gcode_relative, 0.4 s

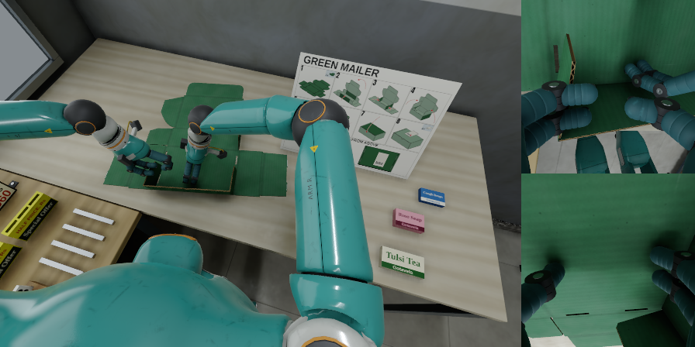R 467 83 21, -4 32 -95, -100 -1 4, 77, tips 0 -48 145, 12 44 146, -12 48 147. L 415 151 88, 2 -32 -95, 3 -95 32, 23, tips 0 22 129, 12 -16 128, -12 -21 130. Base. Camera 98 -154 706, 47 3 -88, 8 -100 1

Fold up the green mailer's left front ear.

T1 G91 G1 X0.0 Y0.0 Z0.0 A0.0 B0.0 C0.0 S61.5
T1 M100 (thumb) 0.0 -1.2 -0.3
T1 M100 (index) 0.0 2.5 1.0
T2 G91 G1 X13.0 Y13.4 Z30.8 A1.6 B0.0 C0.0 S28.6
T2 M100 (index) 0.0 -2.8 1.7
